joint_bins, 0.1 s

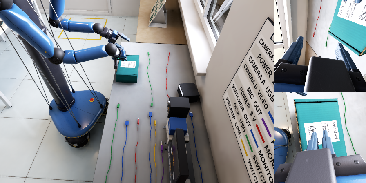R joints -37 16 80 30 -70 -82, 457 199 885, 6 63 -77, 90 30 31, 14. L joints 11 -32 125 -12 -36 -76, 418 305 935, 81 27 -53, -50 -17 -85, 81. Torso joints 738. Base. Camera 949 -726 1720, -25 61 -75, 92 39 1

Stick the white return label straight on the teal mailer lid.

133 127 135 129 120 127 147 128 128 132 129 125 126 229 128 128 128 128
